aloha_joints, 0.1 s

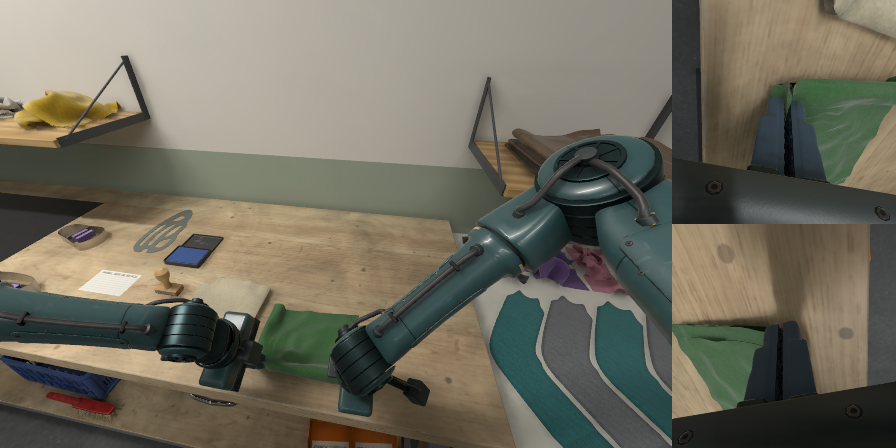R joints 101 7 -131 118 58 -61 41, 372 -34 690, 36 -1 -93, -92 14 -36, 2. L joints 89 49 -121 123 50 -50 -11, 404 152 688, 32 -21 -92, 92 -16 36, 3. Torso joints 501. Base. Head 0 34. Camera 118 0 1201, 83 0 -56, 0 -100 0
[1.548, 0.863, -2.106, 2.150, 0.866, -0.878, -0.200, 0.03, 1.763, 0.131, -2.279, 2.061, 1.012, -1.060, 0.713, 0.02, 0.501, 0.000, 0.000, 0.000, 0.000, 0.599]

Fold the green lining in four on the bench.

[1.531, 0.861, -2.112, 2.146, 0.863, -0.872, -0.199, 0.05, 1.741, 0.125, -2.285, 2.059, 0.995, -1.060, 0.728, 0.00, 0.501, 0.000, 0.000, 0.000, 0.000, 0.600]
